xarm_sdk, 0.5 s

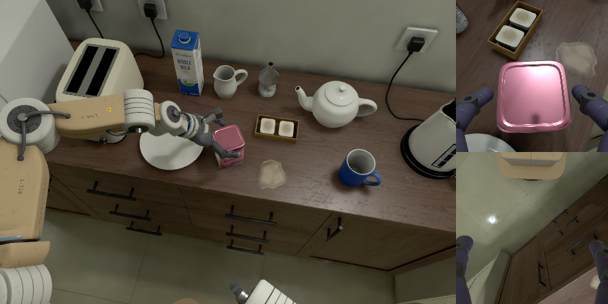R 346 16 248, 0 0 -100, 0 100 0, 126, tips 0 -74 146, 0 74 147. L 560 425 113, 62 -17 -77, -26 -97 0, 88, tips 0 53 146, 0 -51 147. Camera 301 32 952, 25 38 -89, 82 -57 -1
right.set_servo_cartesian([346.2, 15.7, 248.3, -179.9, -0.1, -180.0])
right.set_gripper_position(850)
right.move_thumb(0.0, -74.4, 146.1)
right.move_index(0.0, 73.6, 146.7)
left.set_servo_cartesian([560.1, 425.1, 113.4, -179.9, -40.0, -15.1])
left.set_gripper_position(591)
left.move_thumb(0.0, 52.8, 145.6)
left.move_index(0.0, -51.5, 146.7)

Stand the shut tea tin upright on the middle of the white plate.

right.set_servo_cartesian([346.3, 15.8, 248.2, -179.9, -0.2, -180.0])
left.set_servo_cartesian([560.0, 425.7, 78.6, -180.0, -39.8, -15.0])
left.set_gripper_position(512)
left.move_thumb(0.0, 46.4, 145.6)
left.move_index(0.0, -45.7, 146.6)
